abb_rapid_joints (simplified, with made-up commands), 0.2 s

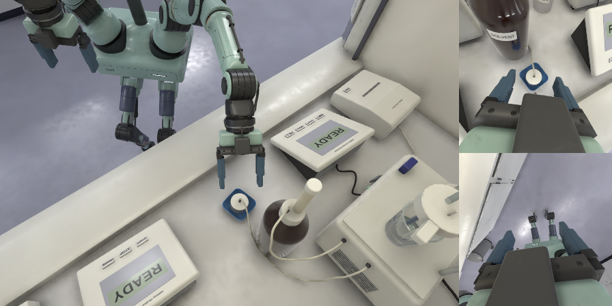R joints -49 35 -14 43 -15 105 31, 363 24 202, 0 0 -100, 0 -100 0, 94. L joints 22 31 6 48 -9 42 -14, 576 470 91, 68 13 -72, 19 -98 0, 79. Torso joints 214. Camera 876 449 709, -52 -2 -85, -11 99 4
T_ROB_R: MoveAbsJ [-48.5,35.1,-14.0,43.2,-14.8,105.5,31.3], v10, fine, tool0;
T_ROB_R: g_MoveTo 94.0;
T_ROB_L: MoveAbsJ [21.8,31.2,6.0,47.6,-9.4,41.6,-13.7], v10, fine, tool0;
T_ROB_L: g_MoveTo 79.4;
Set_torso [213.9];

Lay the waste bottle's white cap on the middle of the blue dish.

T_ROB_R: MoveAbsJ [-48.5,35.1,-14.0,43.1,-14.8,105.5,31.2], v10, fine, tool0;
T_ROB_L: MoveAbsJ [22.7,21.9,6.2,59.0,-8.7,39.7,-13.4], v300, fine, tool0;
T_ROB_L: g_MoveTo 94.0;
